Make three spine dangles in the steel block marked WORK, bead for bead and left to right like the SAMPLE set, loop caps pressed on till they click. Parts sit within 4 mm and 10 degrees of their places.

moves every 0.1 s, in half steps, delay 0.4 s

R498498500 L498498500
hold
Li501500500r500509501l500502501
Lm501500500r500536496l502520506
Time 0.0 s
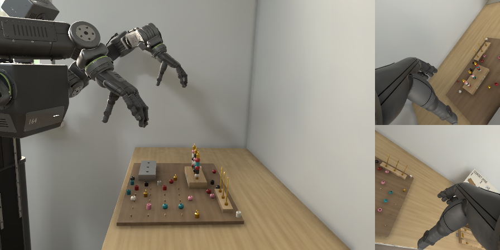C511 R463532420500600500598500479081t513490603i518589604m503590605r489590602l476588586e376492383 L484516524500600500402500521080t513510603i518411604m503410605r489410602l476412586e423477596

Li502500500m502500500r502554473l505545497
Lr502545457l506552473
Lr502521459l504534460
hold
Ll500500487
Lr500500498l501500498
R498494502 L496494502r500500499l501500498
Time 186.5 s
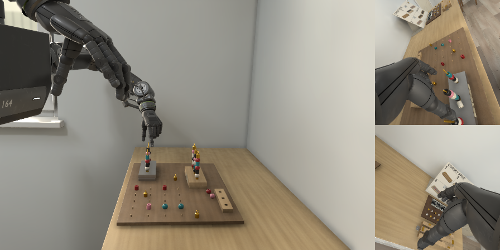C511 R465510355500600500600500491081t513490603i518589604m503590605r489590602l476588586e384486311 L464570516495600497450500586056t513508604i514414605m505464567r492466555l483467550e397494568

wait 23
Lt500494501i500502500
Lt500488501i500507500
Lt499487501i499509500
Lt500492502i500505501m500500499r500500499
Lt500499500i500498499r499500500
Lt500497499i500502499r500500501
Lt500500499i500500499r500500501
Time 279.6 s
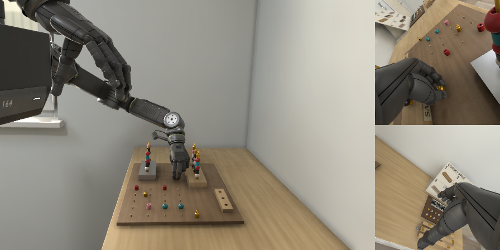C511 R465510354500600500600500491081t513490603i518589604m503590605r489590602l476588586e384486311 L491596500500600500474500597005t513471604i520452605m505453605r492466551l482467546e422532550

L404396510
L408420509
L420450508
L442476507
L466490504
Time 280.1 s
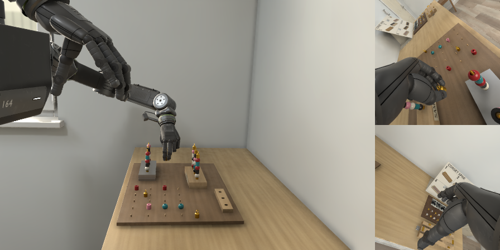C511 R465510355500600500600500491081t513490603i518589604m503590605r489590602l476588586e384486311 L481577502501600501474500597005t513471604i520452605m505453605r492466551l482467546e413520560

hold
hold
hold
hold
hold
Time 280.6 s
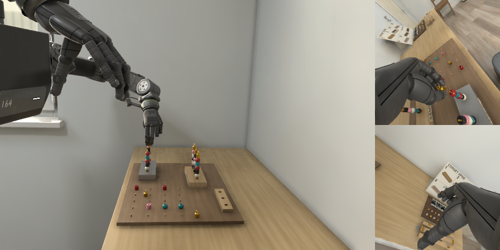C511 R465510354500600500600500491081t513490603i518589604m503590605r489590602l476588586e384486311 L467567503501600501474499597005t513471604i520452605m505453605r492466551l482467546e403506566

Lt501495499
L496504500
L496512500
L496518500
L496520500
L498520500
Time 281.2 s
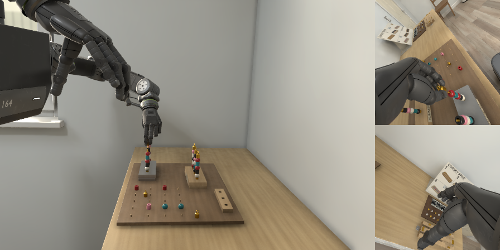C511 R465510354500600500600500491081t513490603i518589604m503590605r489590602l476588586e384486311 L466567503500600500474500597005t513471604i520452605m505453605r492466551l482467546e402506566

L498520500
L498516500
hold
hold
hold
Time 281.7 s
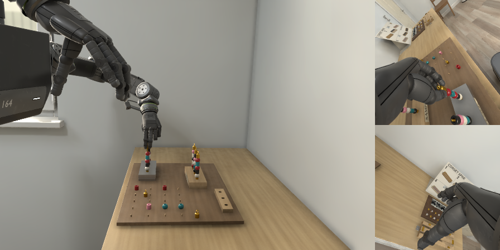C511 R465510354500600500600500491081t513490603i518589604m503590605r489590602l476588586e384486311 L465570503500600500474500597005t513471605i520452605m505453605r492466551l482467546e403507566

hold
hold
L498500500
L498502500
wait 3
Lt501491497i499504499m500503499r500500499
Lt501486495i499506498m499505498r500499498l500499499
L498506500t501485494i498507497m499506497l500500498
L496512500m499507497r500500498l500500498
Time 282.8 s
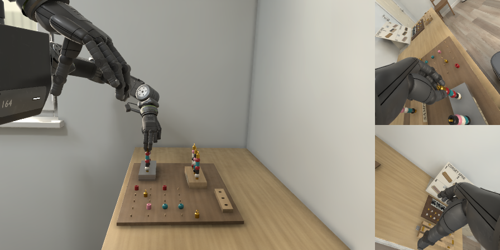C511 R465510354500600500600500491081t513490603i518589604m503590605r489590602l476588586e384486311 L465572503500600500474500597005t513471605i520452605m505453605r492466551l482467546e403508566

Li498508497r500500498l500500498
hold
L498506502m501505498r500499498l500499499
hold
hold
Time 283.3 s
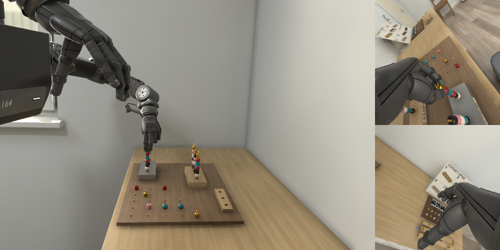C511 R465510354500600500600500491081t513490603i518589604m503590605r489590602l476588586e384486311 L465573503500600500474500597002t513468604i520452605m504454605r492465549l482466545e403508566

hold
L498502502
L498500502
hold
L498500500
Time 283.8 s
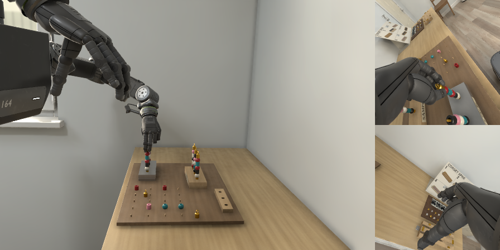C511 R465510354500600500600500491081t513490603i518589604m503590605r489590602l476588586e384486311 L465573503500600500474500597002t514468604i520452605m506455604r492464547l482465543e403508566

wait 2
L498496500
L498490500
Lt499487496m499504499
hold
Lt499490496
